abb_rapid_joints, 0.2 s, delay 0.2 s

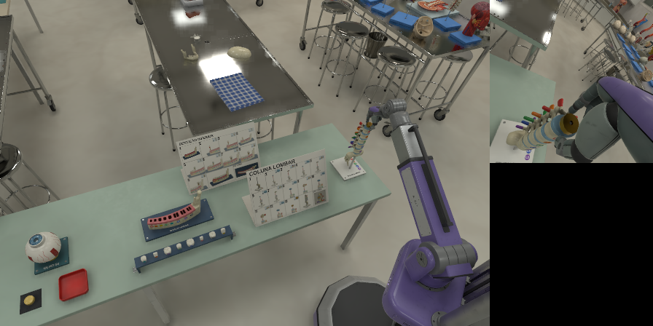R joints 47 110 124 -5 -73 7, 509 -501 358, -1 0 -100, 58 -81 -1, 21, tips 15 20 122, 15 76 123, 7 35 85, -8 30 76, -18 31 67. Torso joints 606. Base. Camera 402 798 1390, 34 -55 -76, -83 -56 3
MoveAbsJ [47.5,109.6,123.5,-4.9,-73.2,6.6], vmax, fine, tool0;
g_MoveTo 20.7;
Set_thumb [15.1,19.9,121.9];
Set_index [15.1,75.9,123.2];
Set_middle [6.6,35.3,84.8];
Set_ring [-8.5,30.0,75.6];
Set_little [-17.6,31.0,67.0];
Set_torso [606.4];
Set_base [0.0,0.0,0.0];

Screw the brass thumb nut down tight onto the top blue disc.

MoveAbsJ [55.6,108.2,168.0,27.9,-83.9,-48.1], vmax, fine, tool0;
g_MoveTo 12.5;
Set_thumb [15.1,26.0,122.0];
Set_index [15.2,66.2,122.7];
Set_middle [6.6,35.8,86.5];
Set_ring [-8.4,31.3,77.9];
Set_little [-17.7,32.0,70.0];
Set_base [-0.1,-0.1,0.0];
